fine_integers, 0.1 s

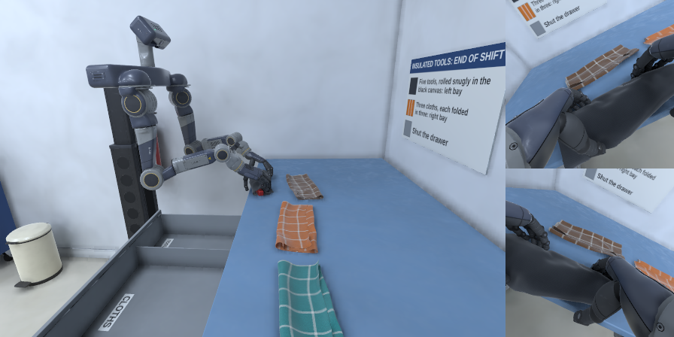R 511 -79 835, 12 26 -96, 99 0 12, 82, tips 15 -2 124, 21 95 125, 4 95 125, -13 96 122, -28 95 107. L 513 63 835, 11 -26 -96, -99 0 -11, 83, tips 14 2 124, 21 -96 125, 4 -96 125, -13 -96 121, -27 -93 108. Base. Camera 631 -1213 1282, -12 95 -30, 99 11 -4
51113,-7937,83480,-21150,-21466,-4091,8205,1528,-183,12402,2083,9520,12540,370,9524,12501,-1280,9573,12186,-2760,9546,10683,51275,6266,83505,21089,-21443,4053,8302,1446,193,12425,2111,-9582,12536,421,-9636,12506,-1286,-9639,12145,-2674,-9316,10765,0,0,0

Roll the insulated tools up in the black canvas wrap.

50976,-7934,83327,-21232,-21645,-4476,8023,1528,-84,12402,2083,9423,12540,370,9426,12501,-1280,9503,12187,-2807,9622,10706,51047,6213,83260,21160,-21601,4391,8110,1485,98,12423,2111,-9478,12537,421,-9485,12507,-1286,-9547,12146,-2762,-9535,10671,-7,-9,-1
